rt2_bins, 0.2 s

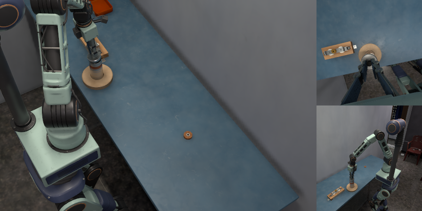R 315 352 182, 10 0 -100, 1 -100 0, 17. Base. Camera -155 -788 1492, 34 47 -82, 83 -56 3

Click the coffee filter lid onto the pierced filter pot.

0 128 128 127 127 126 128 235 128 128 128
